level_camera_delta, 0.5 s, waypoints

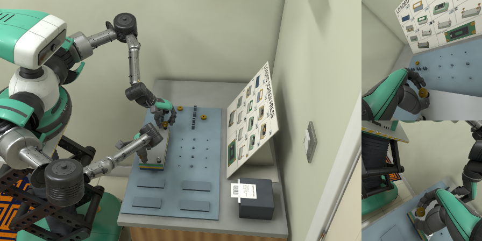R -163 1001 950, 0 100 0, -36 0 93, 30, tips 15 24 124, 24 69 125, 7 70 125, -10 40 66, -22 40 60. L -84 1000 1134, 0 100 0, -86 0 -52, 30, tips 15 -24 125, 24 -69 126, 6 -69 126, -10 -40 66, -22 -39 59. Base. Camera 1080, -1 66 75, 100 2 0

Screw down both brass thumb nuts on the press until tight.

R501499501501433500499t500500500r500500499l500500499 L499500500501434501500t500500500i500501500m500501500r500500500l500500500 B500500500
